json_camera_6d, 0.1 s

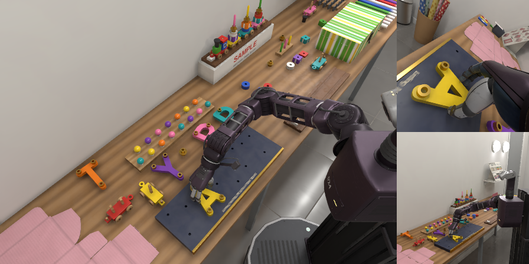R 19 212 1032, 5 66 75, -67 58 -46, 52, tips 13 7 105, 20 72 106, 5 71 106, -8 34 55, -18 33 50. Base. Camera 994, -1 -61 -79
{"arm": {"position": [0.019, 0.212, 1.032], "rotation": [0.739, 0.481, -0.472, -0.672, 0.581, -0.459], "gripper": 0.052, "thumb": [0.013, 0.007, 0.105], "index": [0.020, 0.072, 0.106], "middle": [0.005, 0.071, 0.106], "ring": [-0.008, 0.034, 0.055], "little": [-0.018, 0.033, 0.050]}, "base": [0.000, 0.000, 0.000]}

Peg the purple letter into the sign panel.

{"arm": {"position": [0.007, 0.181, 1.009], "rotation": [0.746, 0.483, -0.458, -0.665, 0.579, -0.472], "gripper": 0.047, "thumb": [0.013, 0.008, 0.105], "index": [0.020, 0.071, 0.106], "middle": [0.005, 0.070, 0.105], "ring": [-0.008, 0.034, 0.054], "little": [-0.018, 0.033, 0.050]}, "base": [0.000, 0.000, 0.000]}
